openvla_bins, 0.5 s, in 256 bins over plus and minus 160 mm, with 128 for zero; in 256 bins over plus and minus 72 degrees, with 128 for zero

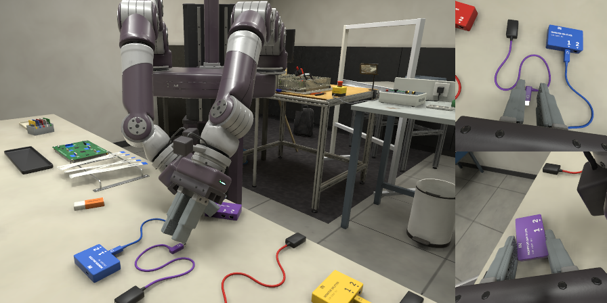R -27 109 689, 72 69 3, -26 31 -91, 44. L -89 137 558, -43 89 -15, -71 -23 66, 21. Camera 344, 1 -95 -31

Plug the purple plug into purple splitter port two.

128 128 128 128 128 128 92 127 141 131 128 127 128 56
